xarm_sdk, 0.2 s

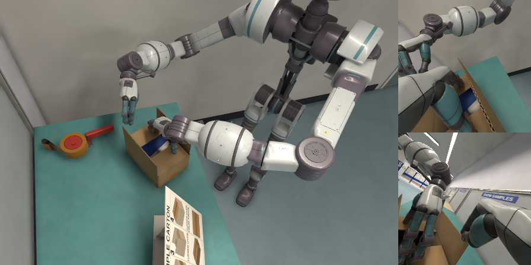R 634 -385 216, 49 38 -78, 61 49 62, 0, tips 18 54 152, 25 65 154, 6 63 153. L 563 -262 123, -1 -3 -100, 23 97 -3, 119, tips 21 11 152, 30 -129 154, 5 -130 154. Base. Camera 1120 205 1137, -54 -29 -79, -60 79 11
right.set_servo_cartesian([633.8, -385.1, 216.4, 141.6, 0.5, 128.2])
right.set_gripper_position(0)
right.move_thumb(17.9, 54.1, 151.7)
right.move_index(25.2, 65.2, 154.2)
right.move_middle(6.3, 63.3, 152.6)
left.set_servo_cartesian([563.3, -262.5, 122.6, -178.2, -0.3, 166.7])
left.set_gripper_position(850)
left.move_thumb(21.0, 10.9, 152.1)
left.move_index(29.6, -129.3, 153.7)
left.move_middle(5.5, -130.3, 154.0)
base.move(0.0, 0.0, 0.0)

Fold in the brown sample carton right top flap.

right.set_servo_cartesian([683.5, -388.5, 225.8, 139.8, 0.5, 122.9])
right.move_thumb(25.5, 83.0, 137.9)
right.move_index(28.1, 42.7, 144.4)
right.move_middle(6.9, 56.0, 148.8)
left.set_servo_cartesian([563.4, -261.9, 116.7, -178.5, -0.5, 166.3])
left.move_thumb(22.1, 15.9, 151.3)
left.move_index(29.6, -130.3, 154.0)
left.move_middle(5.8, -130.5, 154.2)
